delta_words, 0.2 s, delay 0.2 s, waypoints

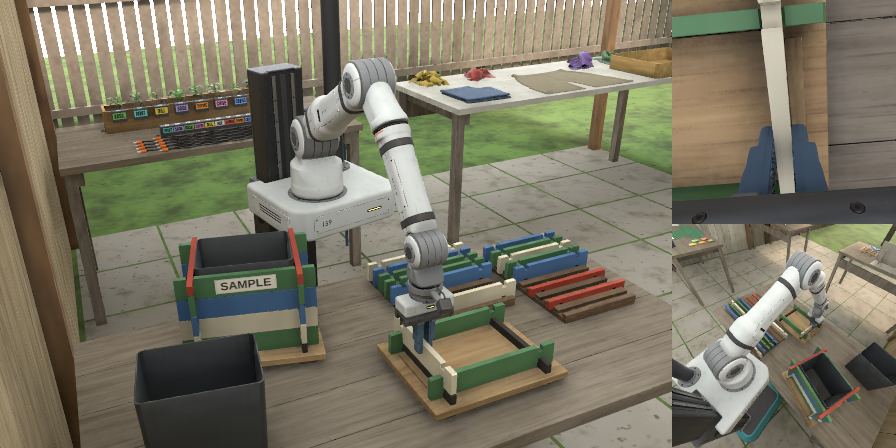R 155 787 1110, 0 100 -1, -92 0 -39, 11. Base. Camera 880, -1 41 91, 100 3 0

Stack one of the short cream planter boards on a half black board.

R right 0 cw 1 open 13 B500500500
